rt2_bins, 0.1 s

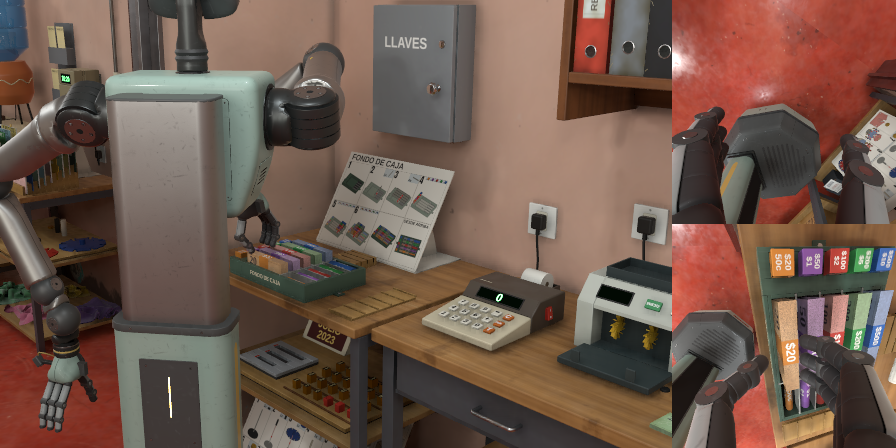R 461 -20 910, 16 -15 -97, 75 -62 22, 35, tips 0 -27 145, 23 26 146, 0 26 147, -23 26 147. L 134 371 573, 0 0 -100, 97 -25 0, 126, tips 0 76 145, 23 -74 147, 0 -74 147, -23 -74 147. Base. Camera -1519 -523 1518, 95 14 -26, 15 -99 0

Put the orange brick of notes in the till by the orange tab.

0 117 137 141 135 136 128 144 128 125 128 128 131 128 128 131 128 128 130 128 128 128 128 128 128 128 0 128 128 128 128 128 128 128 128 128 128 128 128 128 128 128
